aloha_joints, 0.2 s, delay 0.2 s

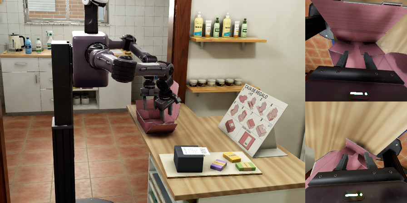R joints 91 80 -99 124 -63 2 9, 413 -248 1012, 17 32 -93, -80 -50 -32, 50. L joints 90 38 -107 112 -62 -2 72, 404 67 954, -1 -23 -97, 100 -1 -1, 48. Torso joints 815. Base. Camera -73 -1846 1583, 24 93 -29, 97 -24 4
[1.564, 0.667, -1.860, 1.963, -1.077, -0.039, 1.252, 0.44, 1.592, 1.396, -1.736, 2.157, -1.094, 0.043, 0.157, 0.46, 0.815, 0.000, 0.000, 0.000]

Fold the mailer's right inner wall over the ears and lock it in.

[1.556, 0.661, -1.868, 1.950, -1.076, -0.042, 1.248, 0.44, 1.567, 1.500, -1.741, 2.077, -1.031, 0.146, -0.277, 0.46, 0.815, 0.000, 0.000, 0.000]
